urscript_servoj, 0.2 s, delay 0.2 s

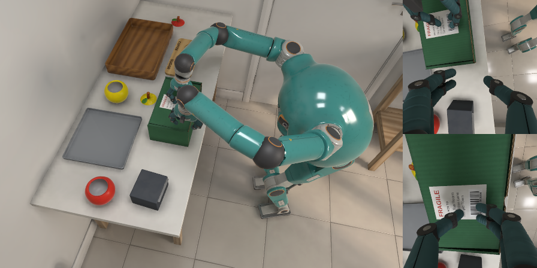R joints 124 49 -68 81 91 -101 -103, 591 -89 921, 10 -5 -99, -95 29 -11, 22, tips 0 -20 146, 12 19 147, -12 19 146. L joints 148 59 -99 80 128 -79 20, 575 80 996, 3 -27 -96, -88 45 -15, 50, tips 0 34 145, 12 -33 147, -12 -33 147. Torso joints 331. Base. Camera 613 795 1968, -8 -56 -82, -100 9 3
servoj([2.1604, 0.8472, -1.1793, 1.4209, 1.5911, -1.7690, -1.7924]) # right
rq_move(211) # right
set_thumb([0.000, -0.020, 0.146]) # right
set_index([0.012, 0.019, 0.147]) # right
set_middle([-0.012, 0.019, 0.146]) # right
servoj([2.5852, 1.0231, -1.7358, 1.3942, 2.2421, -1.3815, 0.3474]) # left
rq_move(154) # left
set_thumb([0.000, 0.034, 0.145]) # left
set_index([0.012, -0.033, 0.147]) # left
set_middle([-0.012, -0.033, 0.147]) # left
set_torso([0.331])
set_base([0.000, 0.000, 0.0000])

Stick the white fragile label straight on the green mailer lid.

servoj([2.0849, 0.9728, -1.1367, 1.5437, 1.6170, -1.6916, -1.7945]) # right
set_middle([-0.012, 0.019, 0.147]) # right
servoj([2.5819, 1.0237, -1.7365, 1.3957, 2.2419, -1.3779, 0.3466]) # left
set_torso([0.332])
set_base([0.000, 0.000, 0.0001])
